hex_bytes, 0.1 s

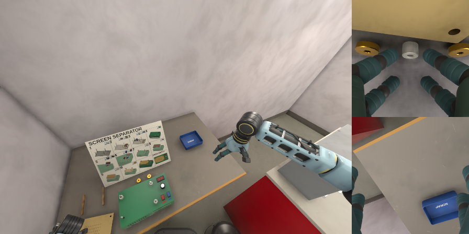R 257 518 284, 0 100 0, -100 0 0, 112, tips 19 -66 131, 19 66 131, -19 66 131, -19 -66 131. L -529 755 -24, -62 73 -27, 40 0 -92, 26, tips 19 21 131, 19 -21 131, -19 -21 131, -19 21 131. Base. Head 0 43. Camera 785, 0 68 73, 100 0 0

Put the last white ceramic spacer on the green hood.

800800800800800800000800800800800800800800800800800800800800800800800800800C4E800800800800800800800800800800800800800800800800800
